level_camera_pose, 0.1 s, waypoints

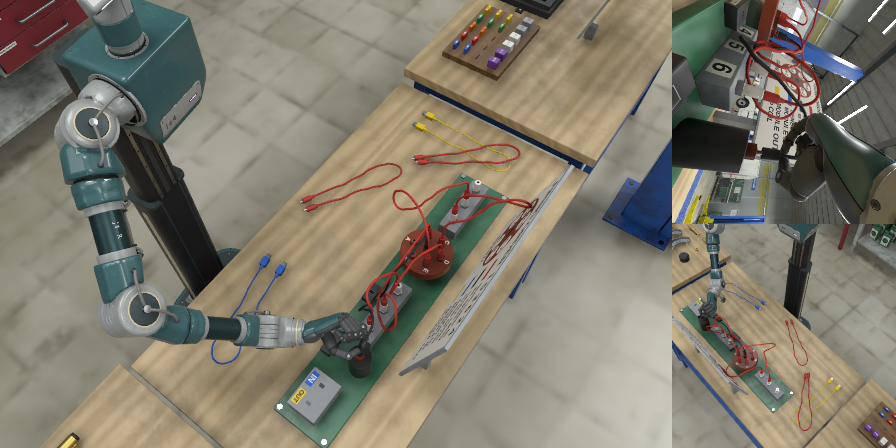R 2 1237 444, 77 20 -60, 63 -30 71, 0, tips 15 35 107, 20 52 108, 7 45 62, -11 43 55, -22 42 51. Base. Camera 2181, -4 85 53, 100 5 0
R501809361577520440563470571000t500500500i500500500m500500500r500500500l500500500 B500500500

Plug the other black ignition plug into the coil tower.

R500810361577520440564470571000t503512494i501492495r501500500l501499501
